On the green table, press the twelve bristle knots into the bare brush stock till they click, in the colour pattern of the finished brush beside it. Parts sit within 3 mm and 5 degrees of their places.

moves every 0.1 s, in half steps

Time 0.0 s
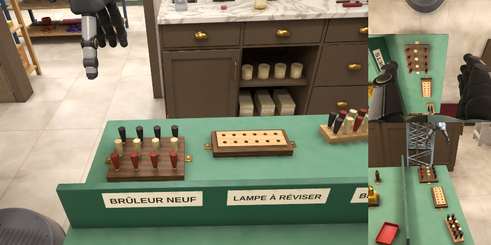C536 R446571425500600500505500600153t500408676i530590678m500590678r470590678e366420405

hold
B505500500
B517500500
B534500500
B548500500
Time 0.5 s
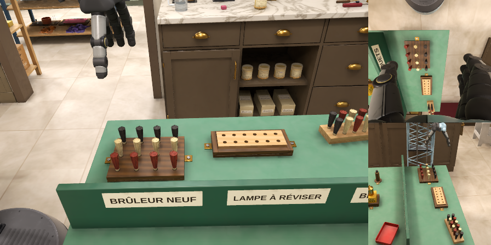C536 R454571425500600500505500600153t500408676i530590678m500590678r470590678e372420405

B556500500
B557500500
B552500500
B540500501
B524500501
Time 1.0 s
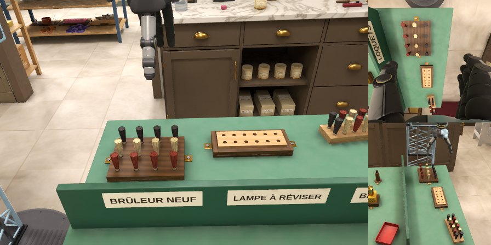C536 R479571423499600500505500600153t500408676i530590678m500590678r470590678e398420403

hold
hold
hold
hold
hold
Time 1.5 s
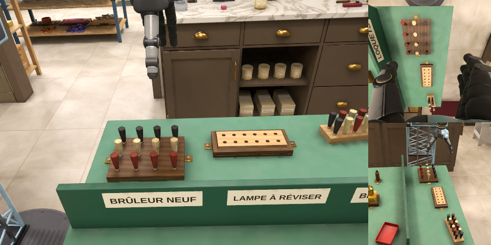C536 R480571423500600500505500600153t500408676i530590678m500590678r470590678e400420403

hold
hold
hold
hold
Ri500506497r500506497
Ri500517492r500517492
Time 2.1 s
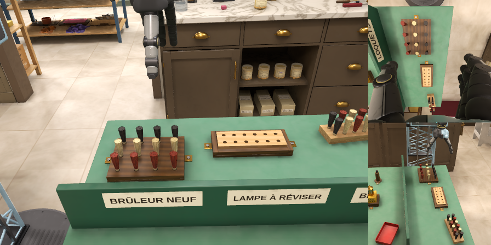C536 R480571423500600500505500600153t500408676i530593677m500590678r470593677e400420403

Ri500522488r500522488
Ri500522487r500522487
Ri500517488r500517488
Ri500513489r500513489
Ri500508493r500508493
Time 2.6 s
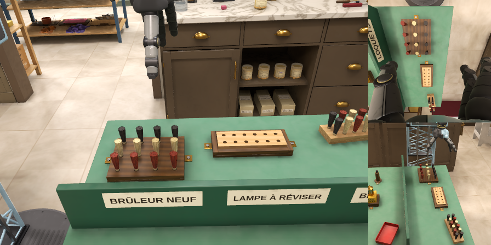C536 R480571423500600500505500600153t500407676i530621659m500590678r470621659e400420403

hold
Rt500502500m500499500
R499502497t500505500m500495500
R500506496t500508500m500492500
R499510493500498500500t500510500m500490500
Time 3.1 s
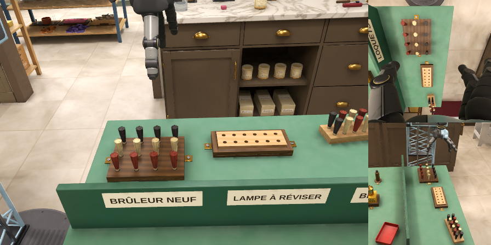C536 R480572423500600500505500600146t500414676i530625657m500583679r470625657e400420403

R499512490t500511499m500490499
R499512490500498500500t500509499m500490499
R499510490t500507500m500490500
R500510491500498500500t500506500m500490500
R499510490t500506500m500489500
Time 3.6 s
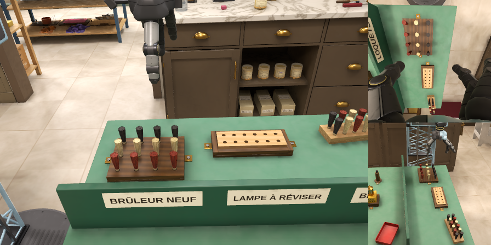C536 R480574421500600500503500600118t500426676i530625657m500567678r470625657e402421402

R499512490500498500500t500507500m500488500
R499512490500498500500t500508500m500488500
R500512491t500508500m500488500
R499510493500498500500t500508500m500489500
R499510493t500509500m500489500
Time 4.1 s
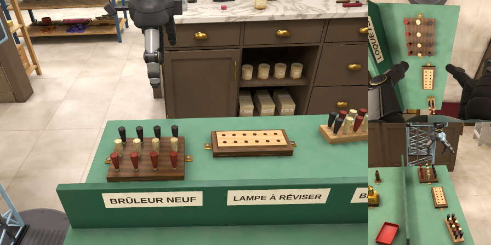C536 R479577418500600500502500600090t500436676i530625657m500550678r470625657e404422401

R498510492500498500500t500509499m500489500
R499512490t500510500m500495500
R500512491500498500500t500510500m500495500
R500510491t500509500m500496500
R500510491500498500500t500510500
